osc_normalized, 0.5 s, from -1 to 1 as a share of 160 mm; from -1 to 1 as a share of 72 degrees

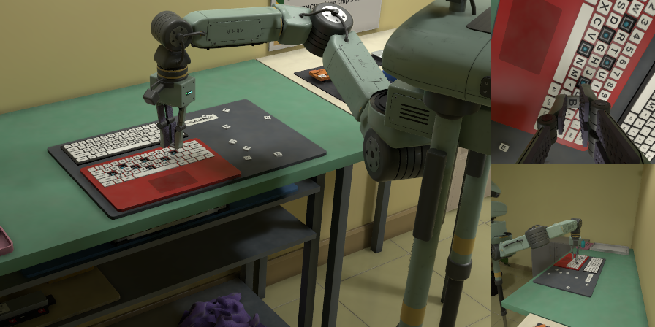R 699 97 66, 0 -1 -100, 100 -2 0, 14. Base. Camera -258 1358 877, 46 -75 -48, -84 -54 3

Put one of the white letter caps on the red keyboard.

[0.100, 0.340, -0.116, 0.006, 0.005, -0.289, 0.84, 0.000, 0.000, 0.000]
